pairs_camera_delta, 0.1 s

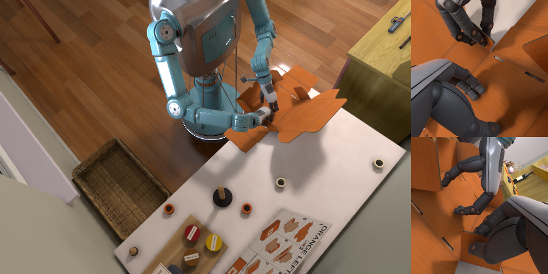R 275 -64 1293, 42 42 81, 63 -77 7, 0, tips 14 40 124, 21 51 125, 4 52 124. L 293 -148 1375, 7 44 90, -53 -74 41, 50, tips 14 -13 124, 22 -78 125, 4 -78 124. Base. Camera 2021, -11 -43 -90

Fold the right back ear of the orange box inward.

R: position x=-7 y=-3 z=+21 rotation rx=+0.0 ry=+1.1 rz=+0.6 grip=+1 thumb thumb_x=+5 thumb_y=+27 thumb_z=-13 index index_x=-1 index_y=-19 index_z=-9 middle middle_x=+1 middle_y=-10 middle_z=-4 | L: position x=+2 y=+2 z=+10 rotation rx=+1.1 ry=-0.5 rz=-0.2 grip=+2 thumb thumb_x=+1 thumb_y=+0 thumb_z=+0 index index_x=+0 index_y=-2 index_z=+0 middle middle_x=+0 middle_y=-3 middle_z=+1 | base forward=+0 left=+0 turn_left=+0.0
